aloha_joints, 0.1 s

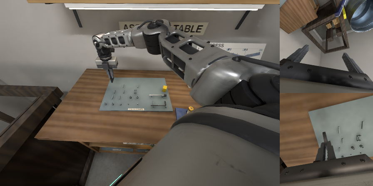R joints 94 21 -111 49 -74 77 64, 599 -207 965, 0 0 -100, -62 -78 0, 8. L joints -11 134 59 79 113 -110 -147, 380 343 1440, 44 16 -88, -19 98 8, 110. Torso joints 467. Base. Head -39 48. Camera 101 -48 1338, 52 -42 -74, -62 -78 0
[-0.200, 2.341, 1.034, 1.383, 1.976, -1.914, -2.561, 1.00, 1.634, 0.362, -1.946, 0.847, -1.292, 1.349, 1.113, 0.07, 0.467, 0.000, 0.000, 0.000, -0.673, 0.836]

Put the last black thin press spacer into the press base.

[-0.200, 2.343, 1.034, 1.383, 1.976, -1.914, -2.560, 1.00, 1.635, 0.369, -1.946, 0.853, -1.293, 1.348, 1.113, 0.00, 0.467, 0.000, 0.000, -0.058, -0.672, 0.837]
